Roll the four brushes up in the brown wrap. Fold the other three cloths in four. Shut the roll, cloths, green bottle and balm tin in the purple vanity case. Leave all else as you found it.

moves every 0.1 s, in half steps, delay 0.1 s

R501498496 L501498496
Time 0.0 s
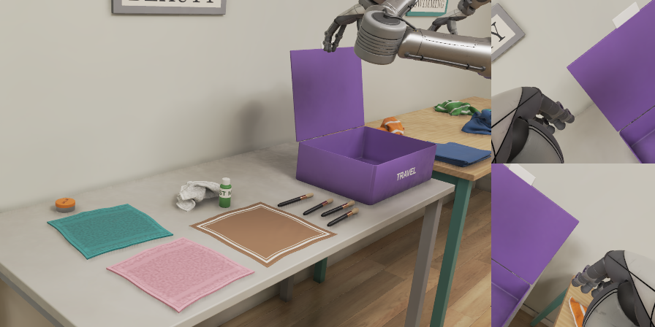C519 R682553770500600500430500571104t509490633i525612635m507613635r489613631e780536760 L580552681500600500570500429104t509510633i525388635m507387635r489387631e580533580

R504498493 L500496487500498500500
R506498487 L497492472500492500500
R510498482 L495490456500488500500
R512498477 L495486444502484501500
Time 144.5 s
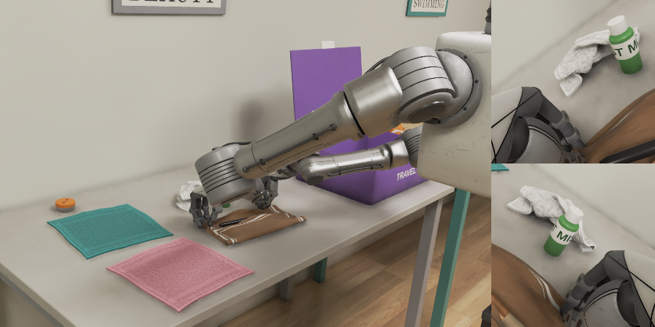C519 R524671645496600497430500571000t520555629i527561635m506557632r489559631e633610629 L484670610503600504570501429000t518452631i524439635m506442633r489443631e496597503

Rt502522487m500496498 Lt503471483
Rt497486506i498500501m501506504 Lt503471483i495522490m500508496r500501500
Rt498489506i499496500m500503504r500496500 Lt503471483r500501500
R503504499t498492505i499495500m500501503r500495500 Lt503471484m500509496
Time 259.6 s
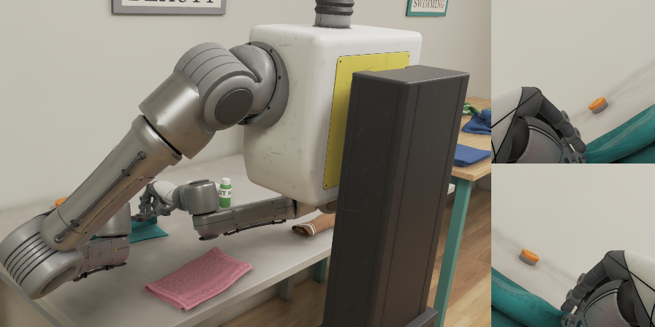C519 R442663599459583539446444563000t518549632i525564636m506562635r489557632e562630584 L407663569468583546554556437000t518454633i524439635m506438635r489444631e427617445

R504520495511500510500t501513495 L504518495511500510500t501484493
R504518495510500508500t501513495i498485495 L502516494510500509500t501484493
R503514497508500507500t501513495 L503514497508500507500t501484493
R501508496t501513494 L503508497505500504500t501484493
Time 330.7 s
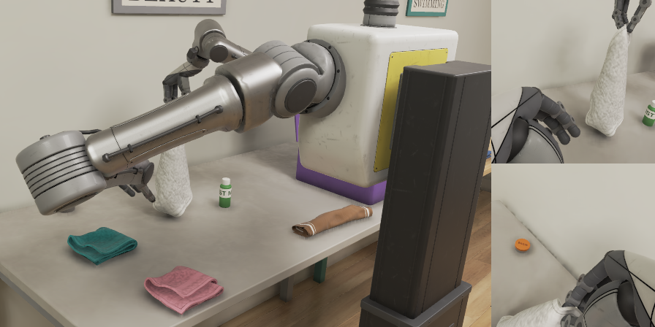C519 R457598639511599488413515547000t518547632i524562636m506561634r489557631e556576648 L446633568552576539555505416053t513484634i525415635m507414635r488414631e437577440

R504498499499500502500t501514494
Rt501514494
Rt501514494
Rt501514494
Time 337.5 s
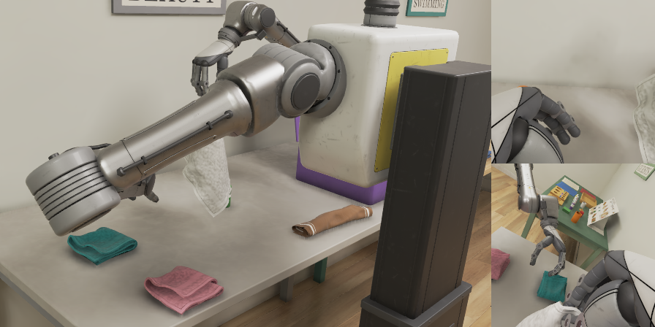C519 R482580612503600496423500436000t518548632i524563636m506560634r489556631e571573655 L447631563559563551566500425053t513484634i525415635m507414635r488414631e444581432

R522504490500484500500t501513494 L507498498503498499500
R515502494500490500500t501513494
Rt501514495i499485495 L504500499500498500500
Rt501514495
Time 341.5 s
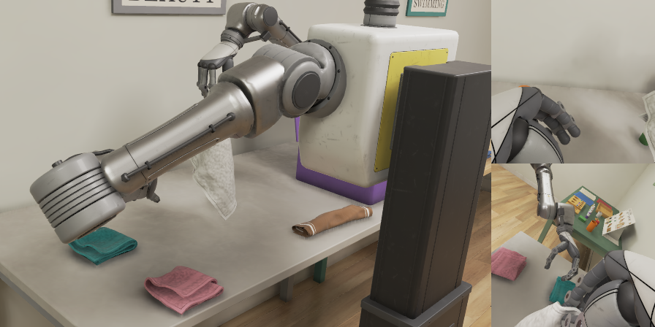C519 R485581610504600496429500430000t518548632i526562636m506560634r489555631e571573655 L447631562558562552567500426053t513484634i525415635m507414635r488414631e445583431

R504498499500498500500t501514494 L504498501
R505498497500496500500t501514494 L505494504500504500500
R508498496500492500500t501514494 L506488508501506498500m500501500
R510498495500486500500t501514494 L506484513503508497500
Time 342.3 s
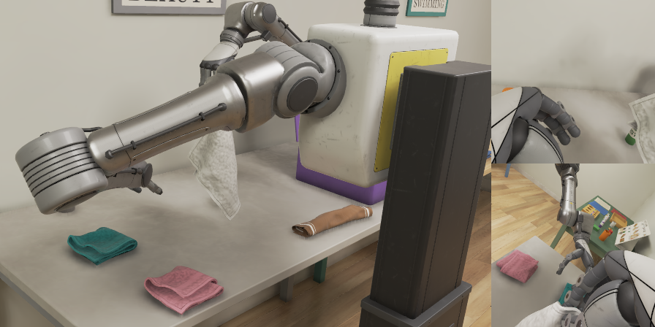C519 R487581608505600497441500419000t518548632i526562636m506560634r489555631e570573655 L449626567566559547558499419051t513483634i525415635m507415635r488415631e436572438

R514498488498476499500t501514494 L512472521504514495500t500499500m500501500
R513498487498480499500t501514494 L511474518502514494500t500497500i500501500m500501500
R511498491500484500500t501514494 L509478518501512496500t500501500
R513498494500484500500t501514494 L509480518501510498500
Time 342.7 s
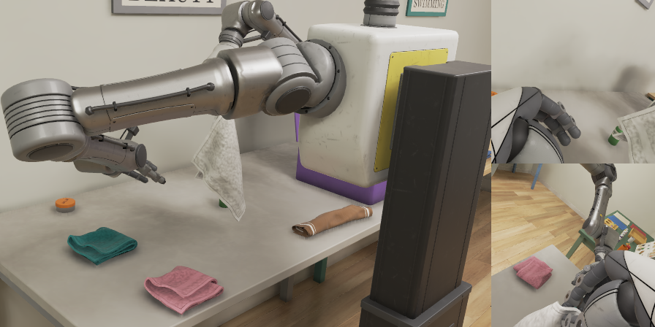C519 R490581605505600497454500411000t518548632i526562636m506560634r489555631e568572655 L451621571572555542550499414048t513481634i525417635m507417635r488416631e427554449

R513498492500482500500t501514494 L509478518501510498500t500500501i500501500m500501500r500501500
R514498488500478500500t501514494 L511474518501512496500t500499500
R515498486500476500500t501514494 L513472519502516494500t500498500r500502500
R515498486500474500500t501514494 L514472521502516494500i500501500m500501500
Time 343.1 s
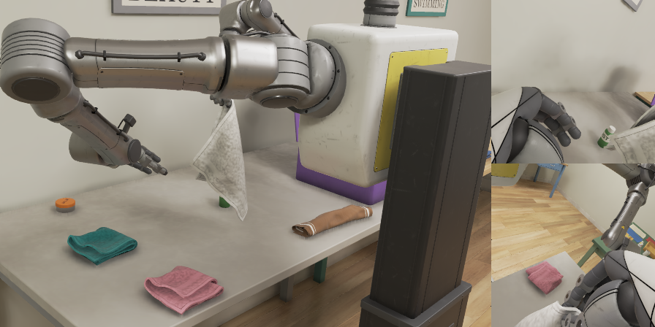C519 R492581603506600498468500405000t518548632i526562636m506560634r489555631e566572654 L453616574577552536543499410046t513480634i525418635m507417635r488417632e422538463

R517498487500476500500t501514494 L514472521501516496500t500498500
R514498488500478500500t501514494 L513474519501514496500t500494499i500503500m500502500
R514498490500480500500t501514494 L513476519503514497500t500499500i500501500m500501500r500501500
R511498491498482499500t501514494e492490499 L509480518503512497500t500501500m500501500
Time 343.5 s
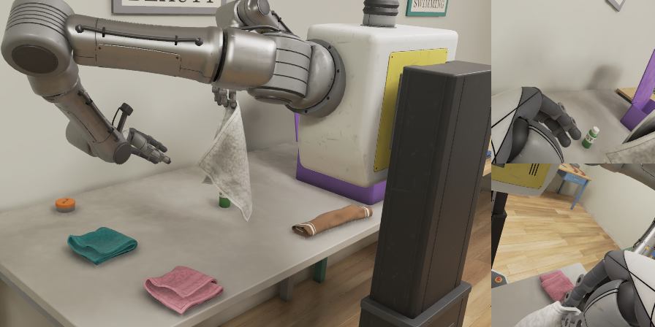C519 R494581601506600499485500401000t518548632i526562636m506560634r489555631e563571653 L455611578582549528533500406041t514476634i525420635m507419635r488418632e421531473

R511498493500486500500t501514494e493486502 L508484513501508496500
R510498495500488500500t501514494e494492500 L507486511501506496500
R508498494t501514494 L508490507
Rt501514494 L505494504500502500500
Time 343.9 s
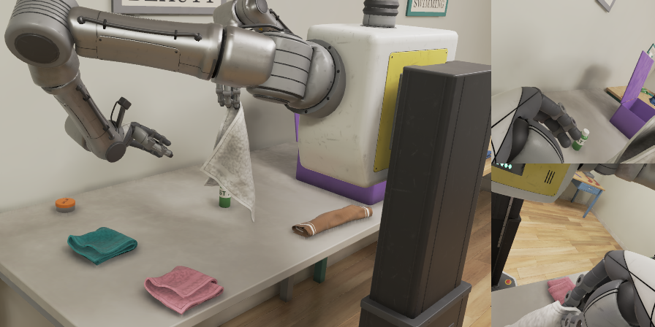C519 R496581600506600500493500400000t518548632i526562636m506560634r489555631e563570653 L456608580585547525528500404043t514479634i525419635m507419635r488419632e420529478

Rt501514494
Rt501514494 L503498499
Rt501514494
R504500501500498500500t501514494
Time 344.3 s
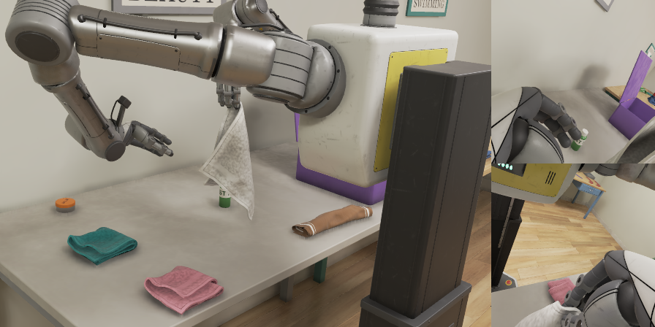C519 R496581599506600500493500400000t518548632i526562636m506560634r489555631e563570653 L456608580585547524528500404043t514479634i525419635m507419635r488419632e421529478

Rt501514494
R503498499t501514494
Rt501514494
Rt501514494
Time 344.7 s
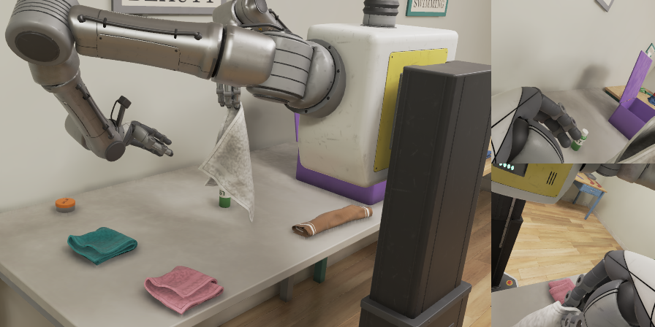C519 R495581600506600500494500400000t518548632i526562636m506560634r489555631e562570653 L456608580585547524528500404043t514479634i525419635m507419635r488419632e421529478

Rt501514494
Rt501514494
Rt501514494
Rt501514494
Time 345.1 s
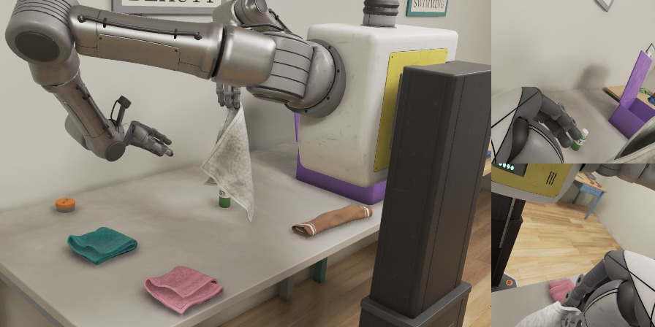C519 R495581599506600500494500400000t518548632i526562636m506560634r489555631e562570653 L456608580585547524528500404043t514479634i525419635m507419635r488419632e421529478

Rt501514494
Rt501514494
Rt501514494
Rt501514494
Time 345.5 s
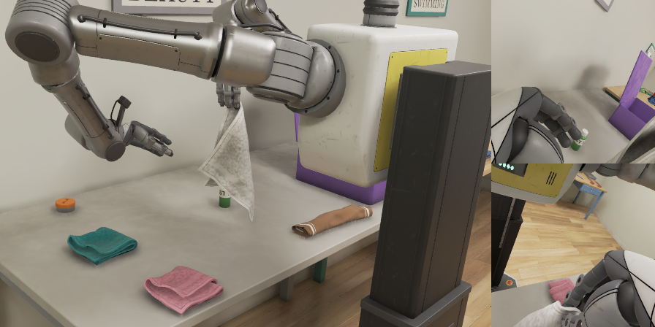C519 R495581599506600500494500400000t518548632i526562636m506560634r489555631e562570653 L456608580585547524528500404043t514479634i525419635m507419635r488419632e421529478

Rt501514494
Rt501514494
Rt501514494
Rt501514494
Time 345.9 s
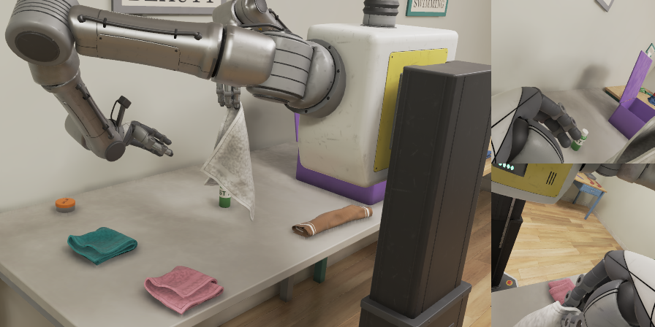C519 R495581599506600500494500400000t518548632i526562636m506560634r489555631e562570653 L456608580585547524528500404043t514479634i525419635m507419635r488419632e421529478

Rt501514494
Rt501514494
Rt501514494
Rt501514494
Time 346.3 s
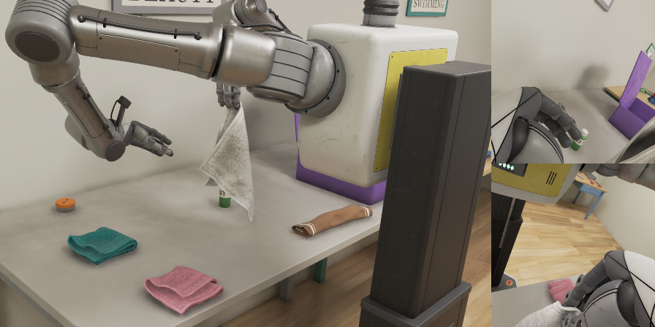C519 R495581599506600500494500400000t518548632i526562636m506560634r489555631e562570653 L456608580585547524528500404043t514479634i525419635m507419635r488419632e421529478

Rt501514494
Rt501514494
Rt501514494
Rt501514494
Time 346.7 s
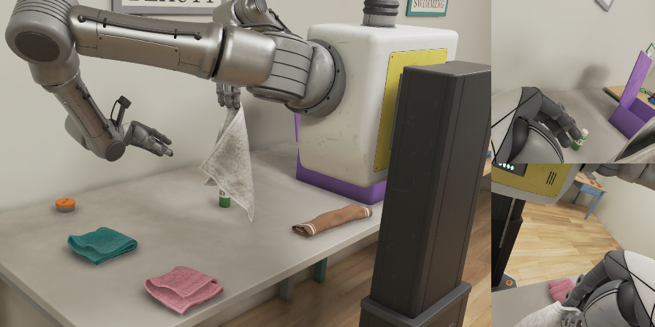C519 R495581599506600500494500400000t518548632i526562636m506560634r489555631e562570653 L456608580585547524528500404043t514479634i525419635m507419635r488419632e421529478

Rt501514494
Rt501514494
Rt501514494
Rt501514494
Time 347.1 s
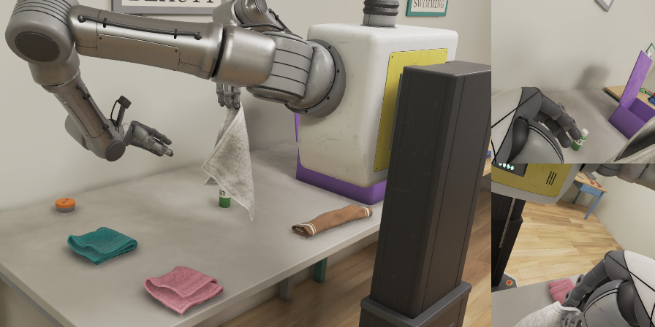C519 R495581599506600500494500400000t518548632i526562636m506560634r489555631e562570653 L456608580585547524528500404043t514479634i525419635m507419635r488419632e421529478

Rt501514494
Rt501514494
Rt501514494
Rt501514494
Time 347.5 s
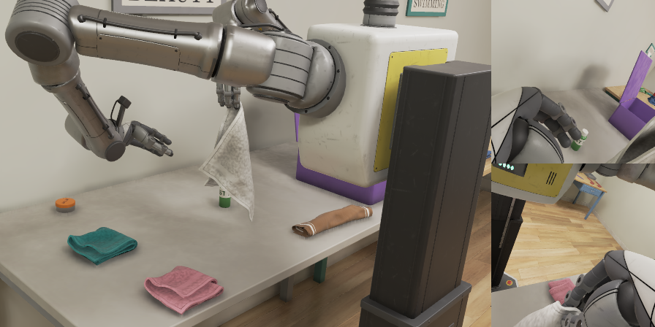C519 R495581599506600500494500400000t518548632i526562636m506560634r489555631e562570653 L456608580585547524528500404043t514479634i525419635m507419635r488419632e421529478

Rt501514494
Rt501514494
Rt501514494
Rt501514494
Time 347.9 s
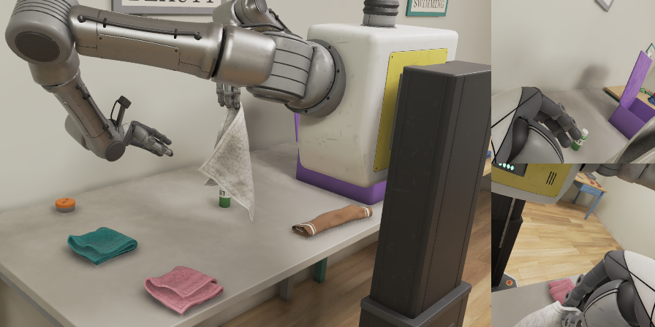C519 R495581599506600500494500400000t518548632i526562636m506560634r489555631e562570653 L456608580585547524528500404043t514479634i525419635m507419635r488419632e421529478

Rt501514494
Rt501514494
Rt501514494
Rt501514494
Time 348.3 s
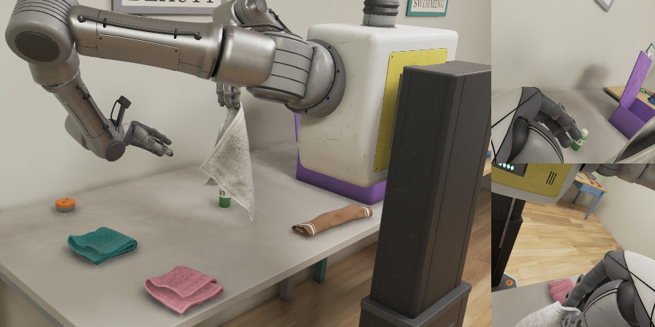C519 R495581599506600500494500400000t518548632i526562636m506560634r489555631e562570653 L456608580585547524528500404043t514479634i525419635m507419635r488419632e421529478

Rt501514494
Rt501514494 Lr500501500
Rt501514494 L508500502500504500500i500501500m500501500
Rt501514494 L512502508501508503500i499500500
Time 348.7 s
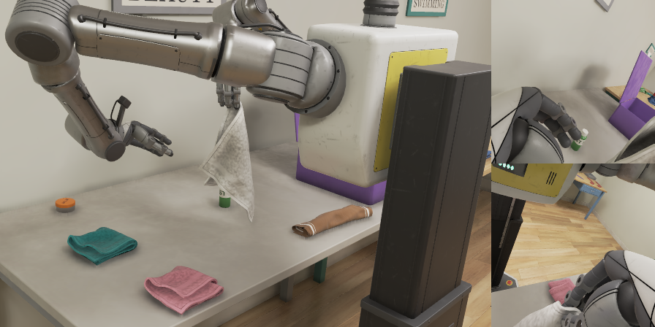C519 R495581599506600500494500400000t518548632i526562636m506560634r489555631e562570653 L456608580585547524527500404043t514479634i525419635m507420635r488419632e420529478

Rt501514494 L517506514501512504500t500498500i500501500r500501500
Rt501514494 L522508518501514504500t500493499i500503500m500501500r500501500
Rt501514494 L525508521500518506500t500499500i501500500r500501500
Rt501514494 L530510524498520506500t500495500i500503500m500502500r500502500
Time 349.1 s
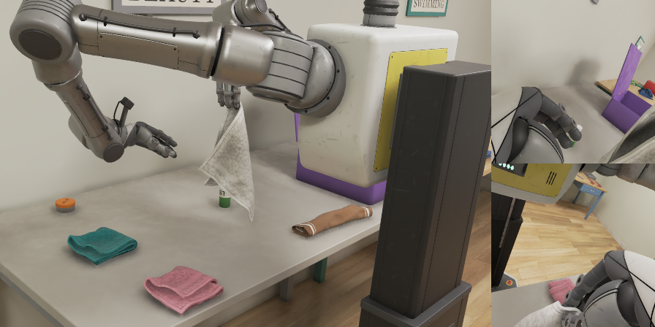C519 R495581600506600500494500400000t518548632i526562636m506560634r489555631e562570653 L460610584585550515517501401037t514475634i525422635m507421635r488420632e420528486

Rt501514494 L532512525498522508500t500501500i500501500
Rt501514494 L532512525499524508500t500497500i500502500m500501500e504504564
Rt501514494 L532512525500524506500t500501500m500501500r500501500e505514563
Rt501514494 L530512524500522506500t500501500e506514559
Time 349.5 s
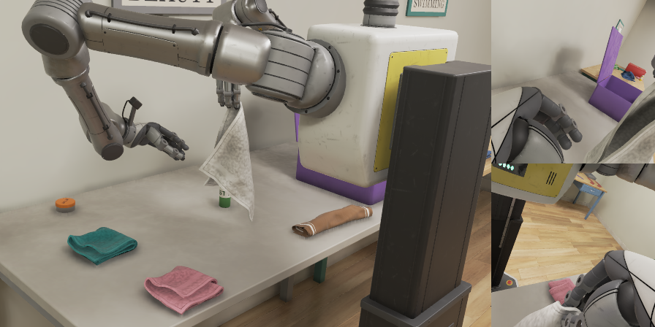C519 R496581600506600500494500400000t518548632i526562636m506560634r489555631e562570653 L466613588584554500500501400035t515474634i525423635m507422635r488422631e421529499

Rt501514494 L529510522500520506500t500501500i500501500m500501500r500501500e507512555
Rt501514494 L525508519500518506500t500501500i499500500e510506554
Rt501514494 L522506516501514504500t500498500i500501500e510506547
Rt501514494 L517506512501512504500t500494499i500503500m500501500e507510532
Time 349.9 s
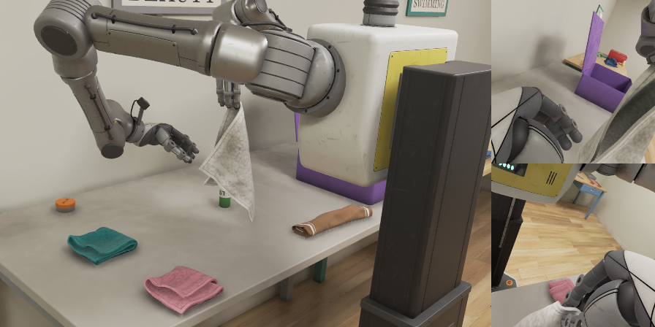C519 R496581600506600500494500400000t518548632i526562636m506560634r489555631e562570653 L471616592581557489486500401035t514475634i525424635m507423635r489423631e423530509

Rt501514494 L513502506t500499500i500501500
Rt501514494 L506500502t500502500
Rt501514494 L503498499500500500500
Rt501514494 Li500499500
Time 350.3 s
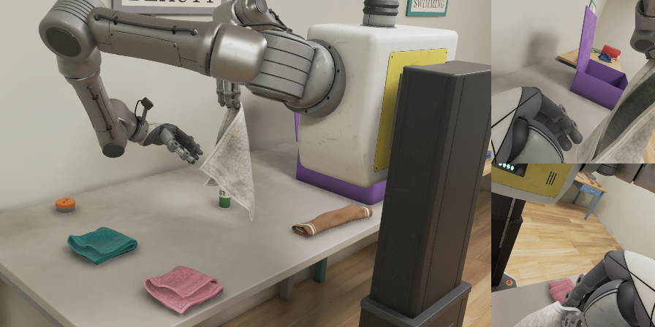C519 R496581600506600500494500400000t518548632i526562636m506560634r489555631e562570653 L472616593580558486483500401033t515474634i525425635m506424635r489423631e423531511

Rt501514494
Rt501514494
Rt501514494
Rt501514494
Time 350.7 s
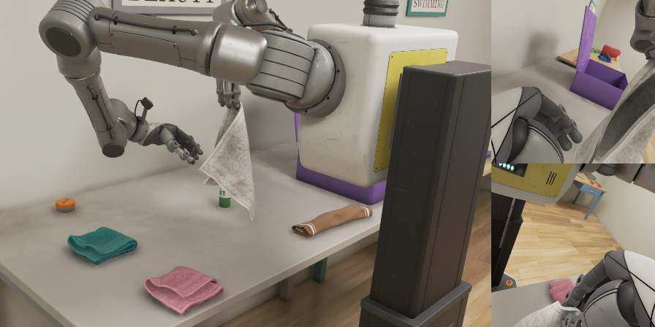C519 R496581600506600500494500400000t518548632i526562636m506560634r489555631e562570653 L472616593580558486483500401034t514475634i525424635m506424635r489423631e423531511

Rt501514494
Rt501514494
Rt501514494 Lt500501500i500499500m500499500r500499500
Rt501514494 L504500499t500502500i500498500m500498500r500498500
Rt501514494 L507502498t500501500i500499500r500499500
Rt501514494 L511504497t499503500i500496500m500496500r500497500
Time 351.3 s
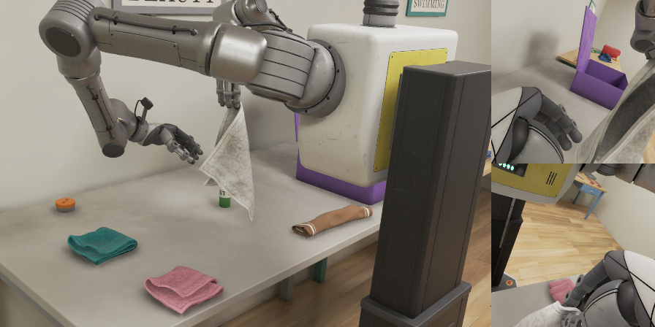C519 R496581600506600500494500400000t518548632i526562636m506560634r489555631e562570653 L472616593580558486483500401037t514476634i525423635m507423635r488422631e423531511

Rt501514494 L514506496t500501500i500499500m500499500r500499500
Rt501514494 L516508497t499503500i500497500m500497500r500497500
Rt501514494 L516510495t500501500i500499500m500499500r500499500
Rt501514494 L518510495t500501500
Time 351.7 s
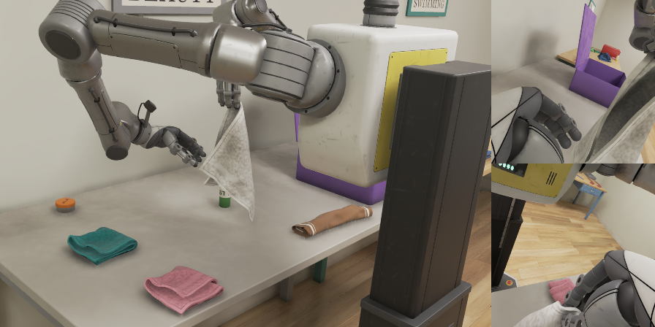C519 R496581600506600500494500400000t518548632i526562636m506560634r489555631e562570653 L475618593580558486483500401042t514478634i525420635m507420635r488419632e423533511

Rt501514494 L520512496r500501500
Rt501514494 L522512497t500498500i500501500
Rt501514494 L523512495t500493500i500504500m500502500r500502500
Rt501514494 L521512494t500500501i500501500m500501500
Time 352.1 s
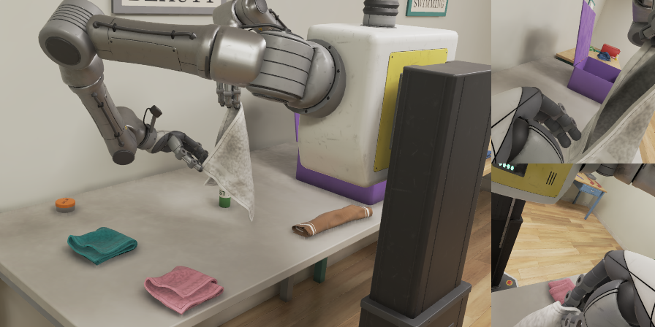C519 R496581600506600500494500400000t518548632i526562636m506560634r489555631e562570653 L478621592580558486483500401041t514477634i525420635m507420635r488420632e423536511

Rt501514494 L518510495t500494499i500504499m500503499
Rt501514494 L513504498t500502500i500499500m500501500
Rt501514494 Li500499500
Rt501514494 L503500499i500499501
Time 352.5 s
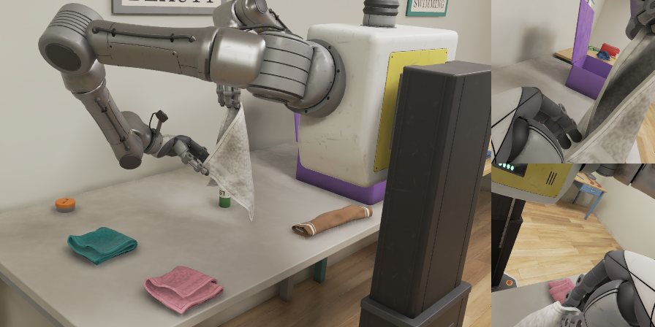C519 R496581600506600500494500400000t518548632i526562636m506560634r489555631e562570653 L481623591580558486483500401036t515474634i525423635m507422635r488421632e423537510

Rt501514494
Rt501514494
Rt501514494
Rt501514494
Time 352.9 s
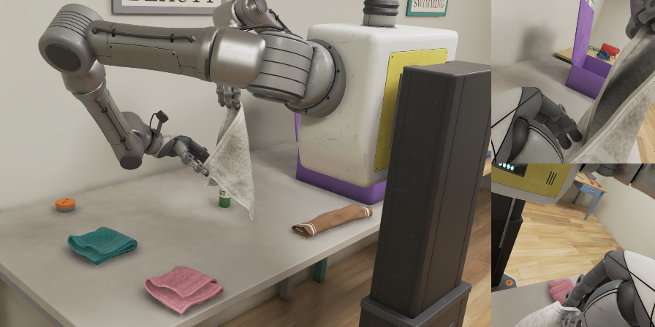C519 R496581600506600500494500400000t518548632i526562636m506560634r489555631e562570653 L481623591580558486483500401038t514476634i525422636m507422635r488421632e423538510

Rt501514494
Rt501514494
Rt501514494
Rt501514494
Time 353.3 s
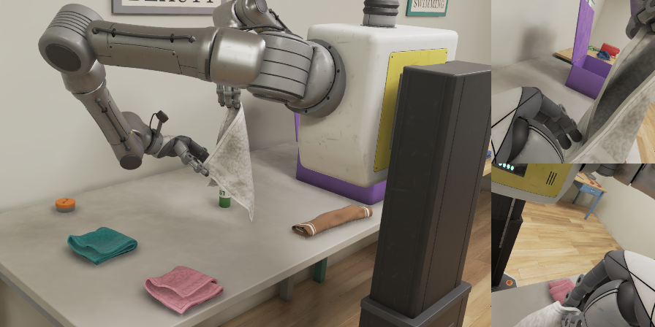C519 R496581600506600500494500400000t518548632i526562636m506560634r489555631e562570653 L481623591580558486483500401038t514476634i525422636m507422635r488421632e423538510

Rt501514494
Rt501514494
Rt501514494
Rt501514494
Rt501514494 Lt500499500i500501500m500501500r500501500
Rt501514494
Rt501514494 Lt500498500i500502499m500503500r500502500
Rt501514494 L504498499t500496499i500504499m500501500r500505500
Rt501514494 Lt500499500i500502500r500502500
